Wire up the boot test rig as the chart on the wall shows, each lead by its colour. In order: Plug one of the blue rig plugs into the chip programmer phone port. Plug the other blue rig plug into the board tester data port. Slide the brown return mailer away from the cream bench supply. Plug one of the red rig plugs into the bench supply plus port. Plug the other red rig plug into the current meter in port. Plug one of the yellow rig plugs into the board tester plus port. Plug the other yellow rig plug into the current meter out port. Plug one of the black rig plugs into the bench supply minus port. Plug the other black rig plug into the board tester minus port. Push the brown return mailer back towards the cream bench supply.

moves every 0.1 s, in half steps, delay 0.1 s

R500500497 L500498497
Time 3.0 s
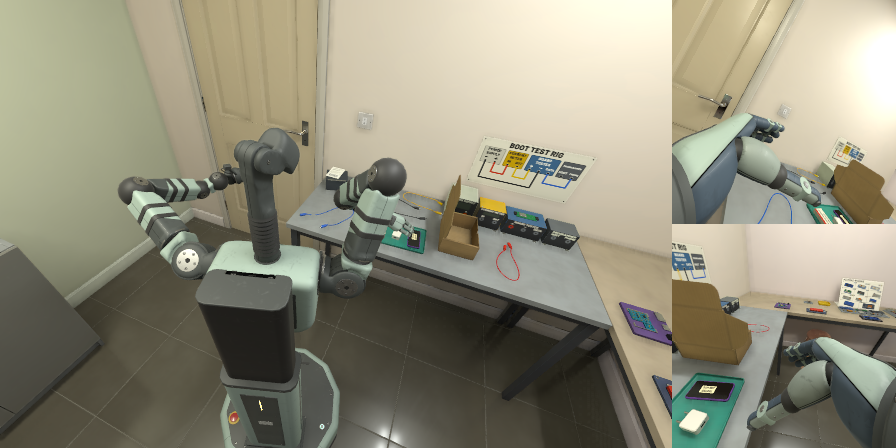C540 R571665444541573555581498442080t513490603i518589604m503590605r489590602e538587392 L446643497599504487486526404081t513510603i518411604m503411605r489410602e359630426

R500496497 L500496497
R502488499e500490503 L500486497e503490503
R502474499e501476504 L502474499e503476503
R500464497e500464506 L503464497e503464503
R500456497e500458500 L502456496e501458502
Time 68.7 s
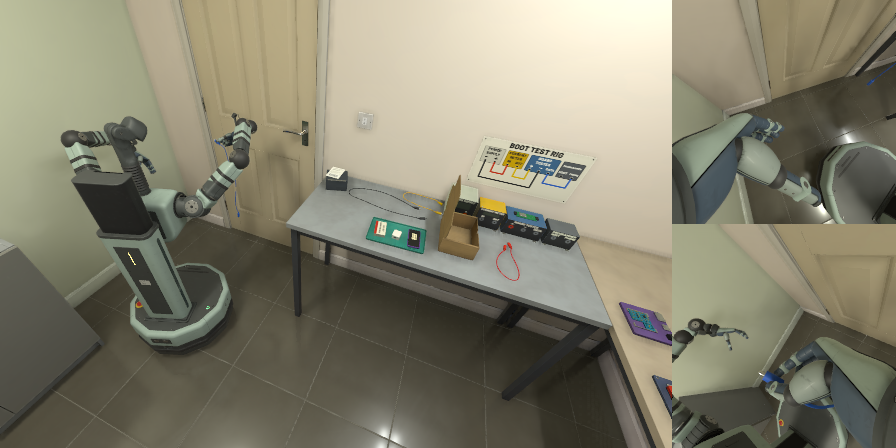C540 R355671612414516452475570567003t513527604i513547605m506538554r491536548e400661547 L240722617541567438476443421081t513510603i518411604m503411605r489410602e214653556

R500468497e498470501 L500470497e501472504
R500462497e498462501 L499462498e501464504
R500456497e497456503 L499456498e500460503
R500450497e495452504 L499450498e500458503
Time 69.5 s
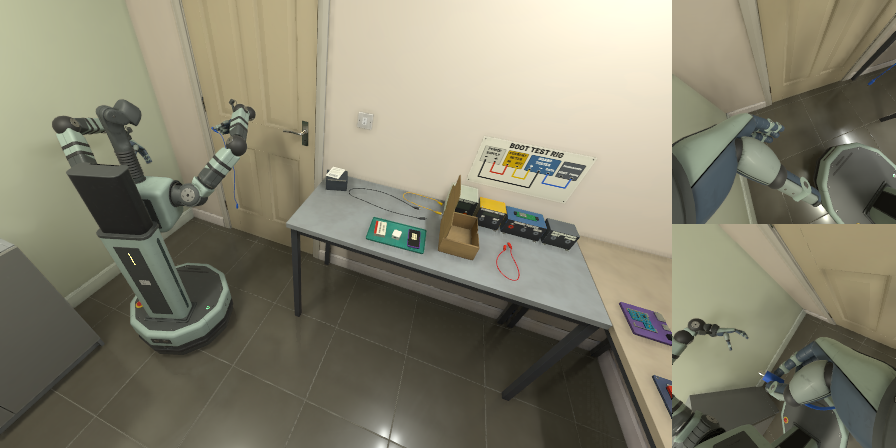C540 R355653612414516452476570567003t513527604i513547605m506538554r491536548e400643547 L240704617541567438476443422081t513510603i518411604m503411605r489410602e214636555

R500456497e498458504 L500458500e501460504
R499456498e498456504 L500458497e501460504
R499454498e497456503 L500456497e500460503
R500454497e497456503 L499452498e500458503
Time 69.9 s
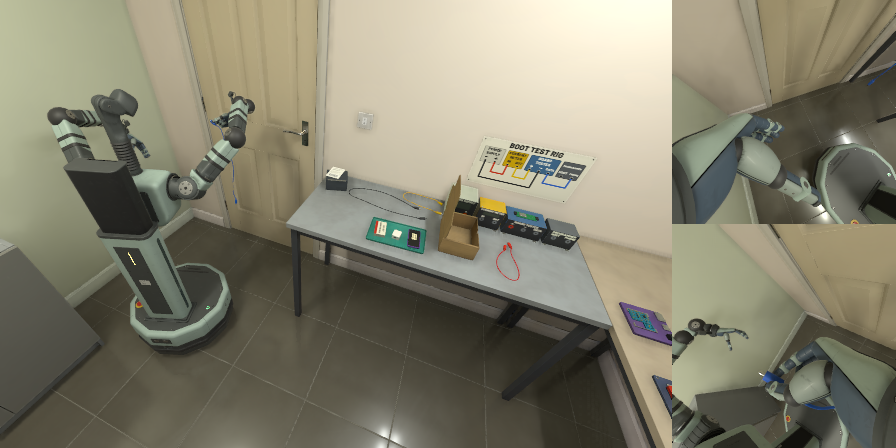C540 R355644612414516452475570567003t513527604i513547605m506538554r491536548e400634547 L240695617541567438476443422081t513510603i518411604m503411605r489410602e214627556

R499456496e498456504 L499456498e501460504
R499456496e497456503 L500454497e501458504
R499458498e498458504 L500458497e501460504
R500454497e497456503 L500454497e500460503
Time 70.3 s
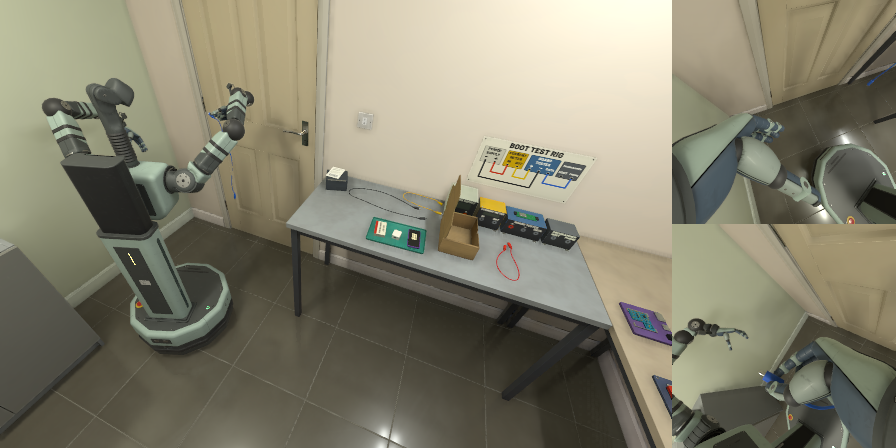C540 R355634612414516452476570567003t513527604i513547605m506538554r491536548e400625547 L240686617541567438476443421081t513510603i518411604m503411605r489410602e214618556

R500454497e497456503 L500456497e500460503
R500456497e497458503 L500456497e501460504
R497458497e498460504 L499458498e501462504
R499458498e498460504 L499458498e500462506
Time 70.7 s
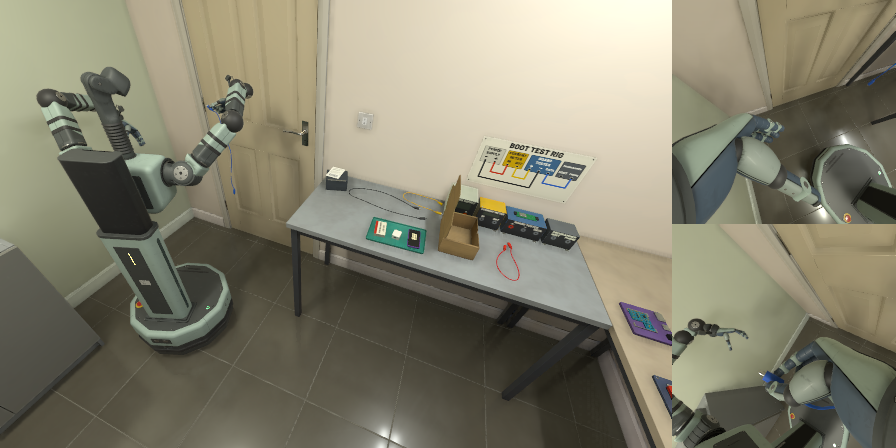C540 R355625612414516452475570567003t513527604i513547605m506538554r491536548e400616547 L240677617541567438476443422081t513510603i518411604m503411605r489410602e214609555

R499458498e498458504 L499458498e500460506
R500456497e497456503 L500456497e501460504
R499456496e497456503 L500456497e501460504
R499452496e495454504 L500452497e500458503
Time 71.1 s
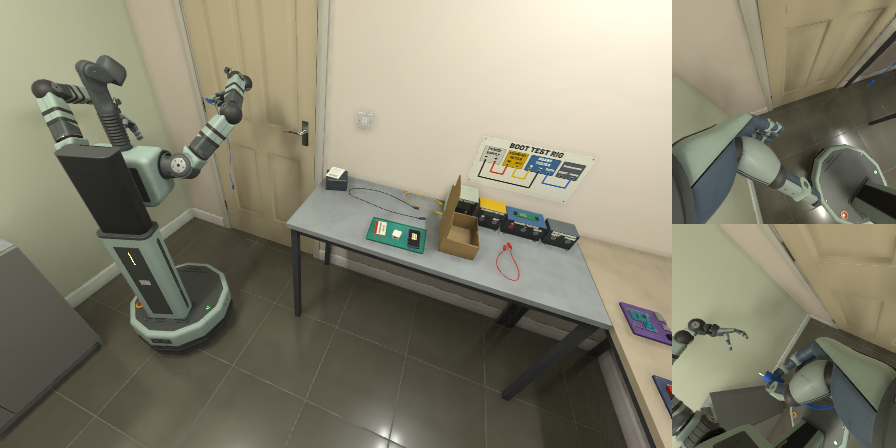C540 R355616612414516452476570567003t513527604i513547605m506538554r491536548e400607547 L240668617541567438475443422081t513510603i518411604m503411605r489410602e214600556

R499454496e498456504 L500454497e500458503
R500454497e497456503 L500454497e501458504
R500456497e498458504 L499456498e501460504
R499456498e495458504 L499456498e501460504
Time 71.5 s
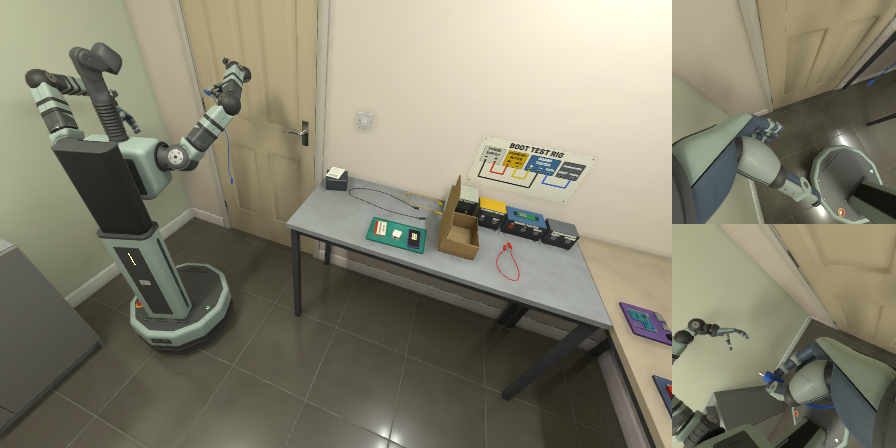C540 R355607612414516452475570567003t513527604i513547605m506538554r491536548e400598547 L240659617541567438476443421081t513510603i518411604m503411605r489410602e214591555

R499458498e498458504 L500458497e500462506
R499458498e498458504 L500458497e500460506
R499454496e495456504 L500454497e501460504
R499458496e497458503 L500458497e501462504
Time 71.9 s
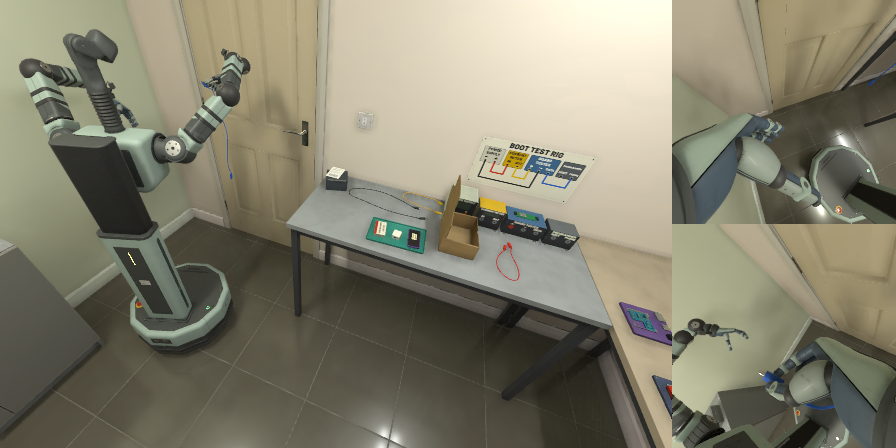C540 R355598612414516452475570567003t513527604i513547605m506538554r491536548e400589547 L240650617541567438475443422081t513510603i518411604m503411605r489410602e214582555

R499458496e497458503 L499458498e501462504
R500456497e497458505 L497456497e500462506
R500456497e495458504 L499456498e501460504
R500456497e495458504 L500456497e501460504
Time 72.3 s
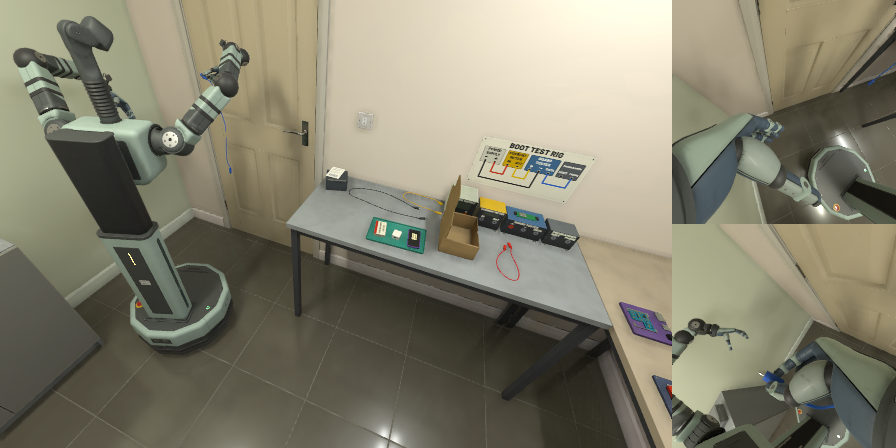C540 R355589612414516452475570567003t513527604i513547605m506538554r491536548e400580547 L240641617541567438475443422081t513510603i518411604m503411605r489410602e214573555

R499458496e498458504 L500458497e501460504
R497456497e498456504 L499456496e500460503
R497458497e498458504 L499458496e500460506
R500462497e501460504 L500462497e500462506
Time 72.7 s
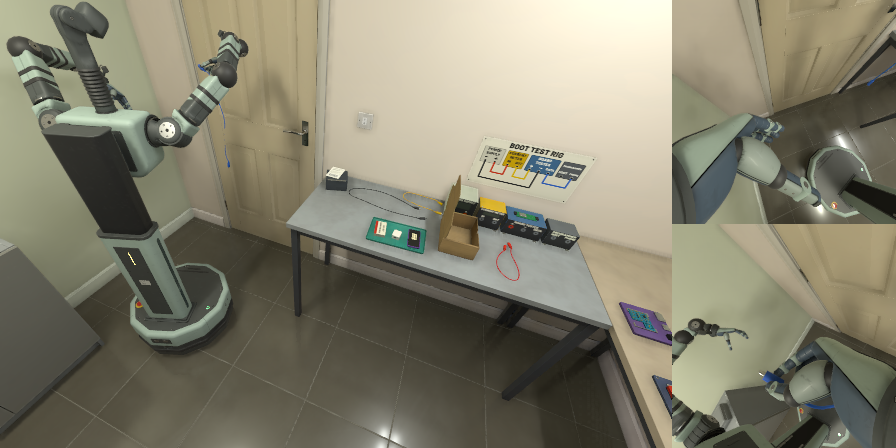C540 R355581612414516452475570567003t513527604i513547605m506538554r491536548e400571547 L240632617541567438475443422081t513510603i518411604m503411605r489410602e214564555

R500468497e504464505 L500468497e499464508
R500476497e501472504 L500476497e501474507
R499482498e498482504 L499482498e501484507
R497490497 L499490498
